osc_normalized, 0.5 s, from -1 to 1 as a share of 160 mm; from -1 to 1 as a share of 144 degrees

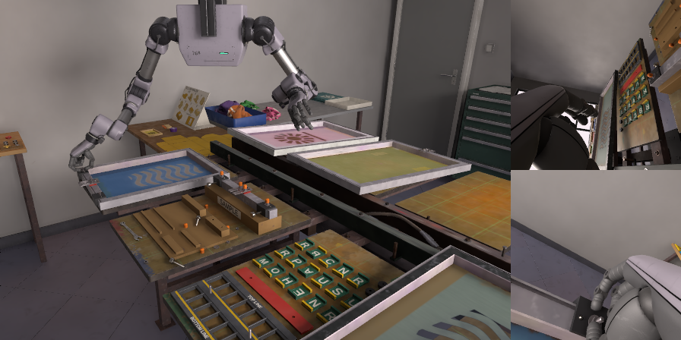R 330 -535 34, 0 0 -100, 45 -89 0, 5, tips 16 32 108, 22 61 110, 5 44 74, -11 40 66, -27 37 59. L 427 414 282, 42 53 -74, -90 36 -26, 96, tips 15 12 123, 26 -105 124, 5 -106 125, -16 -106 122, -40 -102 103. Base. Camera 1859 370 668, -93 -9 -36, -10 100 0

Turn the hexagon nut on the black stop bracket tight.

[0.017, 0.003, 0.006, 0.000, 0.001, 0.340, 0.92, -0.003, 0.006, 0.005, 0.000, 0.000, 0.000, 0.000, 0.000, 0.000, 0.000, 0.000, 0.000, 0.000, 0.000, 0.000, 0.000, 0.000, 0.000, 0.000, 0.000, 0.000, -1.00, 0.000, 0.000, 0.000, 0.000, 0.000, 0.000, 0.000, 0.000, 0.000, 0.000, 0.000, 0.000, 0.000, 0.000, 0.000, 0.000, 0.000, 0.000]
